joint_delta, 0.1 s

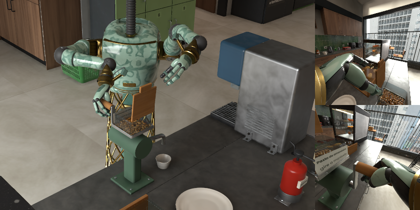R joints 104 24 86 98 53 83 -46, 520 -51 233, 41 40 -82, 71 -71 0, 0, tips 11 42 101, 17 35 103, 3 41 103. L joints 136 1 -31 46 84 -57 -19, 591 157 427, 30 -73 -61, -95 -18 -25, 74, tips 13 5 104, 17 -80 107, 4 -84 106. Torso joints 780. Camera 1957 135 1083, -87 0 -49, -2 100 3

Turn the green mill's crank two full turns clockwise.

R500500500501500500500500t507528479i498478485m501490495 L502501500503500499498501t500501500i500497499m500500500
